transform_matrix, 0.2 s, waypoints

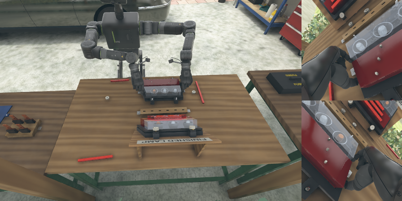R 578 153 34, 1 0 -100, 96 29 1, 42, tips 13 7 124, 14 86 126, 6 44 72, -10 40 64, -22 39 59. L 574 446 32, 0 0 -100, -100 -1 0, 32, tips 13 -14 125, 14 -79 126, 7 -43 66, -9 -40 59, -21 -40 53. Base. Camera 1293 204 783, -63 2 -77, 3 100 -1
right matrix: -0.288 0.958 0.010 0.578 0.958 0.288 0.000 0.153 -0.003 0.010 -1.000 0.034; gripper: 0.042; thumb: 0.013 0.007 0.124; index: 0.014 0.086 0.126; middle: 0.006 0.044 0.072; ring: -0.010 0.040 0.064; little: -0.022 0.039 0.059
left matrix: 0.007 -1.000 0.001 0.574 -1.000 -0.007 -0.001 0.446 0.001 -0.001 -1.000 0.032; gripper: 0.032; thumb: 0.013 -0.014 0.125; index: 0.014 -0.079 0.126; middle: 0.007 -0.043 0.066; ring: -0.009 -0.040 0.059; little: -0.021 -0.040 0.053
base: 0.000 0.000 0.000

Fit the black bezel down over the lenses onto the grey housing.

right matrix: -0.294 0.956 0.009 0.578 0.956 0.294 0.003 0.149 0.000 0.010 -1.000 0.032; gripper: 0.045; thumb: 0.015 0.006 0.124; index: 0.016 0.088 0.126; middle: 0.006 0.044 0.073; ring: -0.010 0.041 0.062; little: -0.021 0.039 0.059
left matrix: 0.007 -1.000 0.001 0.574 -1.000 -0.007 -0.006 0.450 0.006 -0.001 -1.000 0.032; gripper: 0.042; thumb: 0.016 -0.007 0.125; index: 0.015 -0.087 0.126; middle: 0.007 -0.043 0.068; ring: -0.010 -0.041 0.060; little: -0.020 -0.040 0.055
